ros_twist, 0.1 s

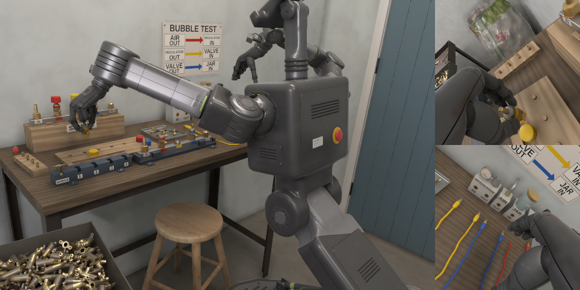R 452 -222 235, 0 0 -100, 100 0 0, 96, tips 15 -12 123, 21 106 124, 4 106 125, -13 107 122, -28 104 102. L 580 396 107, 0 -1 -100, 2 -100 1, 16, tips 15 -30 124, 23 -61 125, 6 -61 125, -10 -41 57, -22 -42 51. Base. Camera -509 857 479, 67 -66 -35, -69 -73 6

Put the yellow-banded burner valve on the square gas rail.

right_twist: {linear: {x: 0.000, y: 0.000, z: 0.000}, angular: {x: 0.00, y: 0.00, z: 0.00}}
right_gripper: {position: 0.096}
right_thumb: {thumb_x: 0.000, thumb_y: 0.000, thumb_z: 0.000}
right_index: {index_x: 0.000, index_y: 0.000, index_z: 0.000}
right_middle: {middle_x: 0.000, middle_y: 0.000, middle_z: 0.000}
right_ring: {ring_x: 0.000, ring_y: 0.000, ring_z: 0.000}
right_little: {little_x: 0.000, little_y: 0.000, little_z: 0.000}
left_twist: {linear: {x: -0.117, y: -0.231, z: 0.057}, angular: {x: 0.00, y: 0.02, z: -0.05}}
left_gripper: {position: 0.000}
left_thumb: {thumb_x: 0.000, thumb_y: 0.000, thumb_z: 0.000}
left_index: {index_x: 0.000, index_y: 0.000, index_z: 0.000}
left_middle: {middle_x: 0.000, middle_y: 0.000, middle_z: 0.000}
left_ring: {ring_x: 0.000, ring_y: 0.000, ring_z: 0.000}
left_little: {little_x: 0.000, little_y: 0.000, little_z: 0.000}
cmd_vel: {linear: {x: 0.000, y: 0.000}, angular: {z: 0.00}}
